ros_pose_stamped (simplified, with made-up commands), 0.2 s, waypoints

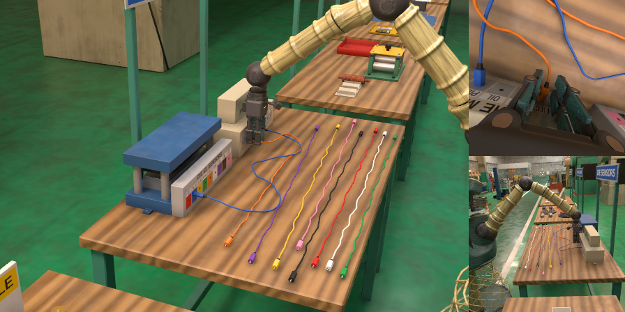R 662 -688 909, 1 0 -100, 66 75 1, 26. Base. Camera 1402 1054 1715, -32 -85 -42, -94 35 2
pose: {position: {x: 0.6624, y: -0.6882, z: 0.9086}, orientation: {x: 0.354, y: 0.935, z: 0.002, w: 0.003}}
gripper: {position: 0.0257}
base: {forward: 0.0000, left: 0.0000, turn_left: 0.000}

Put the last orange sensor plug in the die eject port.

pose: {position: {x: 0.6611, y: -0.6871, z: 0.9114}, orientation: {x: 0.354, y: 0.935, z: 0.002, w: 0.002}}
base: {forward: 0.0002, left: 0.0000, turn_left: 0.000}
